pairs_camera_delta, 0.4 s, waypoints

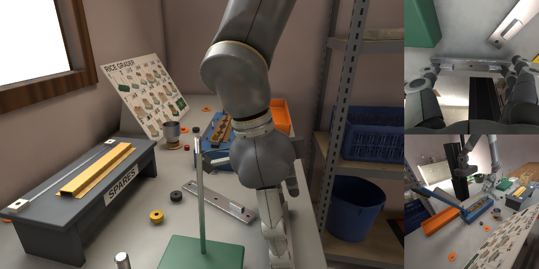R 134 152 427, 31 90 31, 24 -39 89, 138, tips 0 -83 176, 30 95 176, 0 78 179, -30 94 176. Base. Camera 356, -4 -92 -39

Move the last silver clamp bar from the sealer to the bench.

position x=+0 y=+10 z=+5 rotation rx=-0.2 ry=-0.1 rz=+0.4 grip=-15 thumb thumb_x=+0 thumb_y=+15 thumb_z=+4 index index_x=+0 index_y=-1 index_z=+0 middle middle_x=+0 middle_y=-23 middle_z=+3 ring ring_x=+0 ring_y=+0 ring_z=+0 | base forward=+0 left=+0 turn_left=+0.0
